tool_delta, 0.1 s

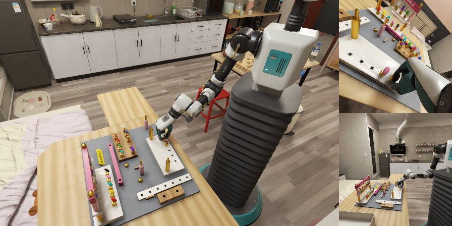R 3 753 740, -1 100 -1, -91 -2 -41, 4, tips 15 33 124, 16 59 126, 7 45 63, -10 43 56, -22 42 51. Base. Camera 801, 3 62 79, 100 -5 0

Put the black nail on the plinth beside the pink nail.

R500500502500500500503t500497500i500503500m500500500r500499500l500500500
